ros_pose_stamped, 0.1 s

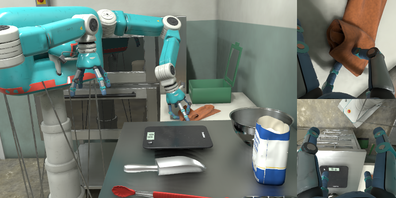R 290 15 220, 0 0 -100, 0 100 0, 126, tips 0 -73 123, 72 0 123, 0 72 123, -72 0 123. L 357 429 21, 20 28 -94, 54 77 35, 32, tips 0 23 123, 96 0 109, 0 -23 123, -94 0 111. Base. Camera 1098 -490 460, -69 66 -29, 70 71 -4
right_pose: {position: {x: 0.2899, y: 0.0152, z: 0.2204}, orientation: {x: 0.000, y: -1.000, z: 0.000, w: 0.000}}
right_gripper: {position: 0.1261}
right_thumb: {thumb_x: 0.0000, thumb_y: -0.0726, thumb_z: 0.1232}
right_index: {index_x: 0.0724, index_y: 0.0000, index_z: 0.1233}
right_middle: {middle_x: 0.0000, middle_y: 0.0724, middle_z: 0.1233}
right_ring: {ring_x: -0.0724, ring_y: 0.0000, ring_z: 0.1233}
left_pose: {position: {x: 0.3567, y: 0.4287, z: 0.0206}, orientation: {x: 0.297, y: 0.939, z: 0.167, w: 0.055}}
left_gripper: {position: 0.0323}
left_thumb: {thumb_x: 0.0000, thumb_y: 0.0231, thumb_z: 0.1230}
left_index: {index_x: 0.0959, index_y: 0.0000, index_z: 0.1086}
left_middle: {middle_x: 0.0000, middle_y: -0.0226, middle_z: 0.1229}
left_ring: {ring_x: -0.0940, ring_y: 0.0000, ring_z: 0.1106}
base: {forward: 0.0000, left: 0.0000, turn_left: 0.000}

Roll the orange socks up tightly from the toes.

right_pose: {position: {x: 0.2898, y: 0.0151, z: 0.2204}, orientation: {x: 0.000, y: -1.000, z: 0.000, w: 0.001}}
right_thumb: {thumb_x: 0.0000, thumb_y: -0.0725, thumb_z: 0.1232}
right_index: {index_x: 0.0723, index_y: 0.0000, index_z: 0.1233}
right_middle: {middle_x: 0.0000, middle_y: 0.0723, middle_z: 0.1233}
left_pose: {position: {x: 0.3591, y: 0.4306, z: 0.0211}, orientation: {x: 0.297, y: 0.939, z: 0.167, w: 0.055}}
left_gripper: {position: 0.0246}
left_thumb: {thumb_x: 0.0000, thumb_y: 0.0187, thumb_z: 0.1230}
left_index: {index_x: 0.0959, index_y: 0.0000, index_z: 0.1092}
left_middle: {middle_x: 0.0000, middle_y: -0.0187, middle_z: 0.1229}
left_ring: {ring_x: -0.0968, ring_y: 0.0000, ring_z: 0.1079}
base: {forward: -0.0001, left: 0.0000, turn_left: 0.000}
